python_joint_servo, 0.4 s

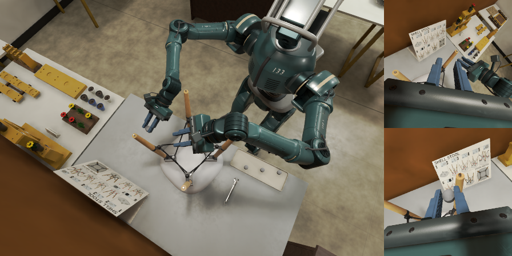R joints 103 32 -97 86 -125 52 59, 681 -106 1197, 82 18 -55, 21 -98 0, 24. L joints 107 31 -71 74 -89 65 24, 629 84 1374, 63 -53 -57, -50 -84 24, 25. Torso joints 475. Base. Camera 702 325 2003, -19 -36 -91, -81 59 -6
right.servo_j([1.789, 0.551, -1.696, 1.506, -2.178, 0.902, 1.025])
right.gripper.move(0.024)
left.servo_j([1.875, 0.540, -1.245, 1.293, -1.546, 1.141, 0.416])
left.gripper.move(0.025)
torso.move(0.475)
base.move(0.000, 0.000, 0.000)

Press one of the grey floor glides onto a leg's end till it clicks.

right.servo_j([1.812, 0.492, -1.722, 1.394, -2.217, 0.967, 1.111])
right.gripper.move(0.000)
